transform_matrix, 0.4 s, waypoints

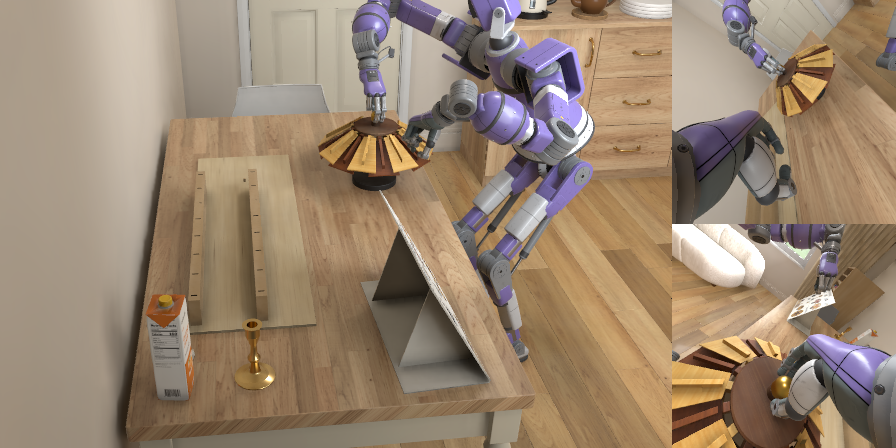R 466 -93 223, 0 0 -100, 23 97 0, 35, tips 15 22 124, 24 72 125, 6 72 125, -10 40 60. L 555 299 273, 39 0 -92, 0 100 0, 10, tips 17 -29 106, 18 -65 108, 6 -44 74, -10 -41 65. Base. Camera 1503 1911 1147, -36 -79 -50, -91 41 1
right matrix: -0.973 0.231 0.000 0.466 0.231 0.973 0.000 -0.093 0.000 0.000 -1.000 0.223; gripper: 0.035; thumb: 0.015 0.022 0.124; index: 0.024 0.072 0.125; middle: 0.006 0.072 0.125; ring: -0.010 0.040 0.060
left matrix: -0.921 -0.003 0.390 0.555 -0.004 1.000 -0.002 0.299 -0.390 -0.004 -0.921 0.273; gripper: 0.010; thumb: 0.017 -0.029 0.106; index: 0.018 -0.065 0.108; middle: 0.006 -0.044 0.074; ring: -0.010 -0.041 0.065
base: 0.000 0.000 0.000

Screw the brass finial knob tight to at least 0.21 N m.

right matrix: -0.875 -0.484 0.003 0.466 -0.484 0.875 -0.003 -0.093 -0.001 -0.004 -1.000 0.222; gripper: 0.037; thumb: 0.015 0.021 0.124; index: 0.023 0.073 0.125; ring: -0.010 0.040 0.065
left matrix: -0.919 -0.005 0.395 0.556 -0.005 1.000 0.002 0.299 -0.395 0.000 -0.919 0.273; gripper: 0.009; thumb: 0.018 -0.030 0.106; ring: -0.010 -0.041 0.066
